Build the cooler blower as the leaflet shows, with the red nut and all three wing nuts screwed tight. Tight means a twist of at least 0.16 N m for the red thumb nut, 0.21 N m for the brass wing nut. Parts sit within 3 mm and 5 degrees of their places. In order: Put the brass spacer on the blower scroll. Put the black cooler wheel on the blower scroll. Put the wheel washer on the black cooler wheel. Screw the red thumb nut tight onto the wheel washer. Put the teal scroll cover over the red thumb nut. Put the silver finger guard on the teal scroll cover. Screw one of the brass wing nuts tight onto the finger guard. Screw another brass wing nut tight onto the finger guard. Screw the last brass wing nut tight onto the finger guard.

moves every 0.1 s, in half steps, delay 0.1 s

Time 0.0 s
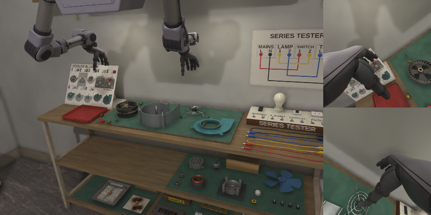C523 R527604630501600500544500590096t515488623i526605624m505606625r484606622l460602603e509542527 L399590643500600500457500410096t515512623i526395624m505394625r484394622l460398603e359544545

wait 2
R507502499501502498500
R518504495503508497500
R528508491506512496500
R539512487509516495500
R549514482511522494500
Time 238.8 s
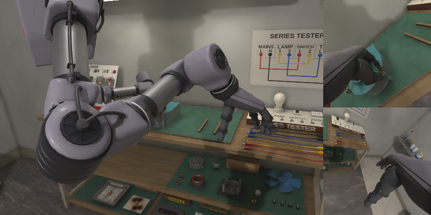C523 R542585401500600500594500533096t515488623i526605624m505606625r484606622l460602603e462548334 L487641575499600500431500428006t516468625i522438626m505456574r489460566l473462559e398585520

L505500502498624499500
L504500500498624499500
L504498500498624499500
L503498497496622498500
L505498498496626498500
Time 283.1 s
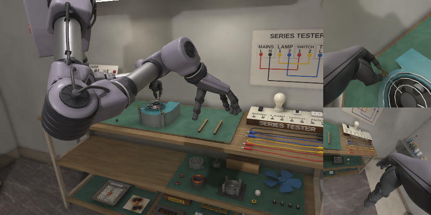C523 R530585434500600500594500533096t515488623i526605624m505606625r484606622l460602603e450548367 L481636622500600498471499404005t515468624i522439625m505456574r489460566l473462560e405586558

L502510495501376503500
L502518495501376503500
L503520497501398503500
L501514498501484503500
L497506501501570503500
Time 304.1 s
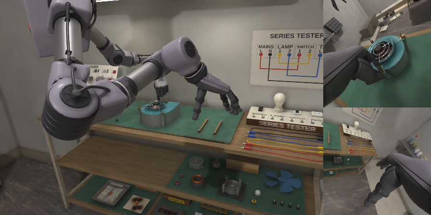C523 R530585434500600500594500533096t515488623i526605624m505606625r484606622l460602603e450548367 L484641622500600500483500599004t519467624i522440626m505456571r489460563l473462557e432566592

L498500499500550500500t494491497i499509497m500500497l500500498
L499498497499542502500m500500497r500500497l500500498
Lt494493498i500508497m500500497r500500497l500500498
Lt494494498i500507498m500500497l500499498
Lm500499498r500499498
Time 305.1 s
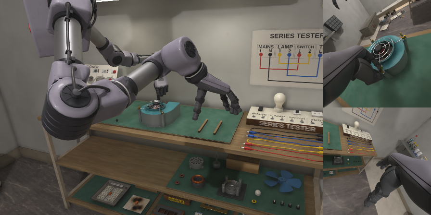C523 R530585434500600500594500533096t515488623i526605624m505606625r484606622l460602603e450548367 L483640622498600502461498592005t519467624i522439626m505456567r488459559l473462554e423569593

L499484502499386497500
L498486499499386497500t499501500m500501503r500501502l500500502
L499490497498388495500t497500500m500501505r500501504l500500503
L498492499500384496500t497500500m500500505r500501505l500500504
L497496497500384496500m500500504r500500504
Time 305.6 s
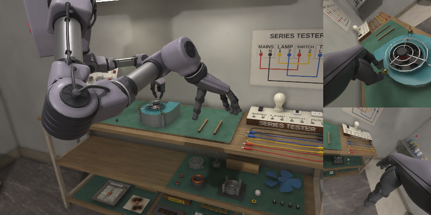C523 R530585434500600500594500533096t515488623i526605624m505606625r484606622l460602603e450548367 L482637623498600500401498516005t516468624i522439626m505457571r489460563l473462557e392574588

L499496497502384496500t499500500l500500502
L499498497502386496500t499500500r500500502
L499498497503386499500
L499500497503386499500
L502502496503384499500m500499501
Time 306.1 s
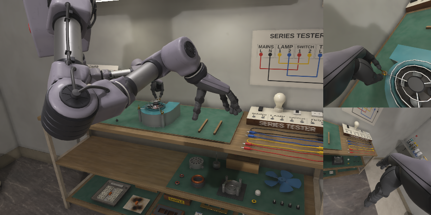C523 R530585434500600500594500533096t515488623i526605624m505606625r484606622l460602603e450548367 L482637623499600498436498423005t515468624i522439626m505457573r489460566l473462559e394584566

L502504496502386501500
L502508496502386501500
L502516496502386501500
L502522496502388501500
L500518496503422503500
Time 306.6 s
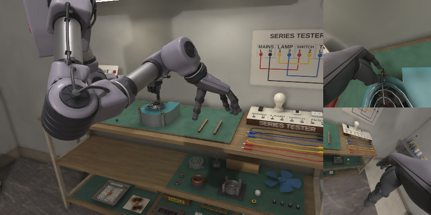C523 R530585434500600500594500533096t515488623i526605624m505606625r484606622l460602603e450548367 L482640622501600499531498405006t515468625i522439626m505456574r489460566l473462559e418585557

L499506497503466503500
hold
L500500500
hold
hold
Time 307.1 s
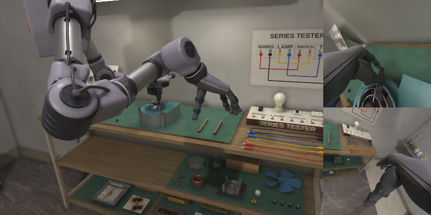C523 R530585434500600500594500533096t515488623i526605624m505606625r484606622l460602603e450548367 L482641622500600500545500411006t515468624i522439626m505456574r489460566l473462559e423584557

L499502502498542499500t500498500i500502500
L501500503500578500500t500494498i499506498m500500499r500500499
L495500502500562500500t500499500i500501500m500501500r500500499
L497500501500524500500r500501500
Li500501500r500500501
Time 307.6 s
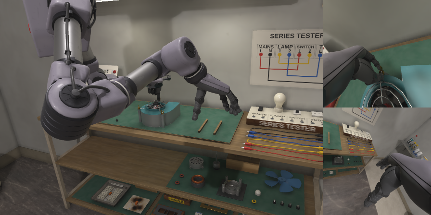C523 R530585434500600500594500533096t515488623i526605624m505606625r484606622l460602603e450548367 L482641622500600499509499400005t517468625i522440626m505457574r489460566l473462559e413586557

Lt499494498i500506498m500500499r500500499
L499500502501506498500t499491497i500508497m500500497r500500497l500500497
L499500502500528500500t498493498i499506498r500500497
L500500504500548500500t498492498i499507498m500500497r500500497
L500500504500538500500t497489497i499510497m500500497r500500497l500500498
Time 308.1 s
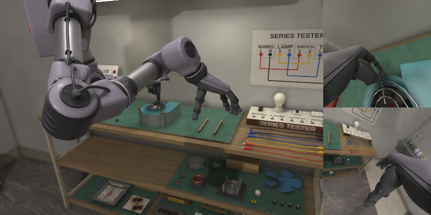C523 R530585434500600500594500533096t515488623i526605624m505606625r484606622l460602603e450548367 L482641622500600499491499400004t519468625i522441625m505457571r489460563l473462556e408586557

Lm500500497r500500497l500500498
L502500501501504498500t495489497m500500497r500500497l500500498
Lt495490497i499507497m500500497r500499497l500499498
Lt495492498i500506498m500500497l500499498
L502500501500506500500t495493498i500504498m500499498r500498499
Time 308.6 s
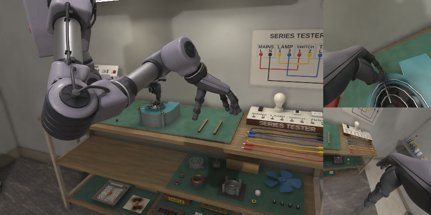C523 R530585434500600500594500533096t515488623i526605624m505606625r484606622l460602603e450548367 L482641622500600500485500401005t521468625i521441625m505457566r488459558l473461553e407586558

L501500503500520500500t495492498i500506498r500499501
L500500504500532500500r500499501
L501500503500526500500t495488497i499510497r500499500
Lt494487496m500499499r500499498l500499499
Lm500499498
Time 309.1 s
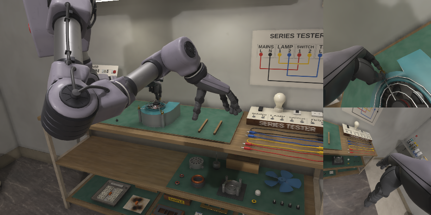C523 R530585434500600500594500533096t515488623i526605624m505606625r484606622l460602603e450548367 L481641623500600500470499405005t522468625i521441625m505456565r488457558l472461552e403586559

Lt494489497i500508497l500499499
Lt496491498i499507498
L502500501500492500500t495497499i500501499m500501502r500501502l500501501
L500500500500480500500t494508499i501489500m500500506r500502506l501502505
L500498500500462500500t493516499i502481500m500502508r500502508l501502506
L500496500500450500500t493517500i502481501m500501508r500502507l500502506
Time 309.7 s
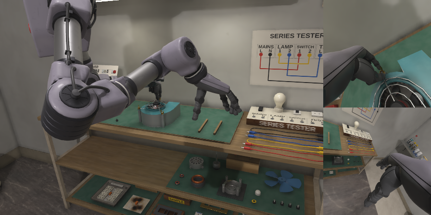C523 R530585434500600500594500533096t515488623i526605624m505606625r484606622l460602603e450548367 L482641623500600499480499402012t520472624i522435625m505456568r488459561l473462555e406586558

L499492497500456500500t495515500i501490500l500500504
L498484495500466500500t496514500
L494462493t498515500
L486442492499494502500t498513500
L466430487t501502500
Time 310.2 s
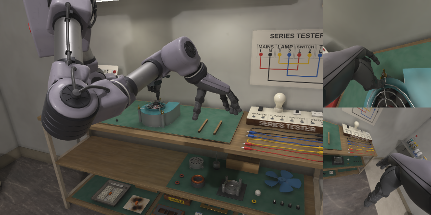C523 R530585434500600500594500533096t515488623i526605624m505606625r484606622l460602603e450548367 L481635622501600500509500400037t513490624i523421626m505457574r489460566l473462560e411586557

L449422482t502495500
L432426476500504500500t502494500
L426432474500510500500t501496500
L424438475499524502500
L428446475499536502500
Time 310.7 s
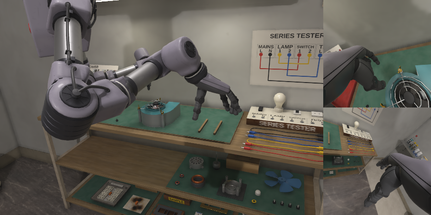C523 R530585434500600500594500533096t515488623i526605624m505606625r484606622l460602603e450548367 L466616617501600500505500400033t515487624i523421626m505457574r489460566l473462560e392586557

L444460479499536502500
L466476487499528502500
L487488494
hold
L500500500498500499500
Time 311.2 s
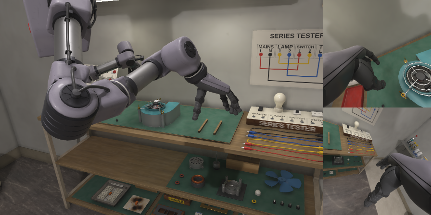C523 R530585434500600500594500533096t515488623i526605624m505606625r484606622l460602603e450548367 L455608613500600500482500402033t515487624i523421626m505457574r489460566l473462560e377582561

hold
hold
hold
hold
hold
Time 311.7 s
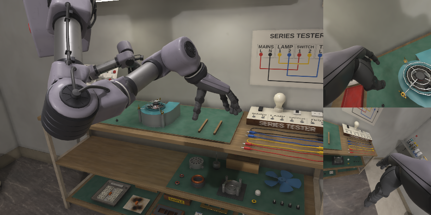C523 R530585434500600500594500533096t515488623i526605624m505606625r484606622l460602603e450548367 L456608613500600499482499402033t515487624i523421626m505457574r489460566l473462560e376581562

hold
hold
hold
hold
hold
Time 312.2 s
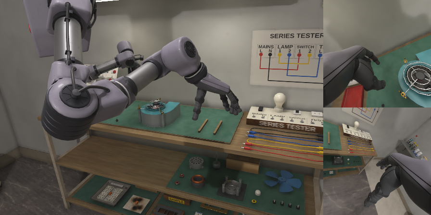C523 R530585434500600500594500533096t515488623i526605624m505606625r484606622l460602603e450548367 L456608613500600499482499402033t515487624i523421626m505457574r489460566l473462560e376581562

done
